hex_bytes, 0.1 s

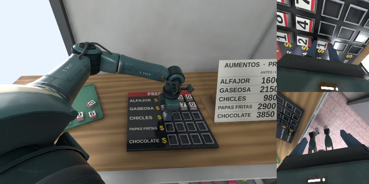R 335 236 113, 0 100 0, 76 0 -64, 110. L 132 475 406, 1 100 0, 4 0 -100, 37. Base. Head 40 40. Camera 509, 0 64 77, 100 0 0

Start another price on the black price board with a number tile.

8008008008008008000008008007F3800800800878800800800800800
